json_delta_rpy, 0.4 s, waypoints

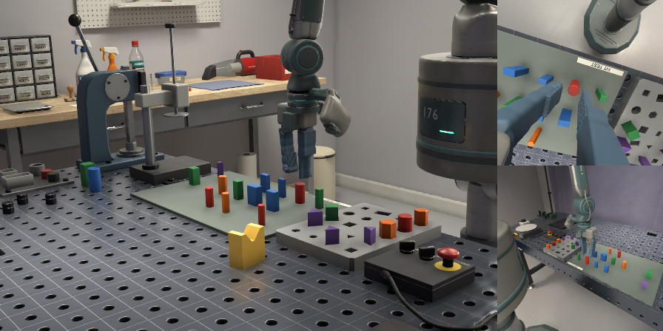R 473 -74 81, 0 0 -100, -23 97 0, 31. Base. Camera 1148 1090 425, -41 -88 -24, -90 43 -4

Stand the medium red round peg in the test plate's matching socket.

{"arm": {"position": {"x": 0.1, "y": -1.3, "z": -37.8}}, "base": {"forward": -0.1, "left": 0.0, "turn_left": 0.0}}
